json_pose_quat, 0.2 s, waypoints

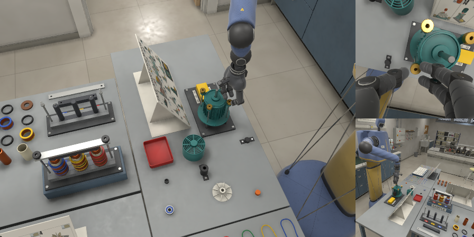R 582 -296 212, 0 -2 -100, 19 -98 1, 18, tips 0 -22 176, 15 19 177, -15 18 177. Base. Camera 1033 484 1357, -15 -54 -83, -96 27 0
{"arm": {"position": [0.582, -0.296, 0.212], "rotation": [0.008, 0.996, 0.093, -0.001], "gripper": 0.018, "thumb": [0.000, -0.022, 0.176], "index": [0.015, 0.019, 0.177], "middle": [-0.015, 0.018, 0.177]}, "base": [0.000, 0.000, 0.000]}

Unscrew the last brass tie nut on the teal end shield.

{"arm": {"position": [0.581, -0.298, 0.216], "rotation": [0.009, 0.992, -0.128, -0.005], "gripper": 0.020, "index": [0.015, 0.020, 0.178], "middle": [-0.015, 0.021, 0.178]}}
